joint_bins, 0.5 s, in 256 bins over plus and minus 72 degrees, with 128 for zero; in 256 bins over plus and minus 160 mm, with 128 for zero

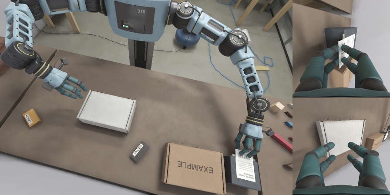R joints 104 50 -100 85 -53 70 123, 540 -151 971, 4 57 -82, 5 82 57, 30, tips 19 -23 131, 19 23 131, -19 24 131, -19 -23 131. L joints 71 74 -85 53 -41 28 -55, 624 619 880, 85 -3 -53, 53 -2 85, 0, tips 18 7 132, 19 -8 131, -19 -8 131, -19 8 131. Torso joints 609. Base. Camera 758 163 1489, -45 -4 -89, -19 98 6

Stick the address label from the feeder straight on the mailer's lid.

128 128 128 128 128 128 128 69 128 128 128 128 128 128 128 128 128 128 128 128 139 139 126 143 111 132 146 0 128 128 128 128 128 128 128 128 128 128 128 128 128 128 128 128
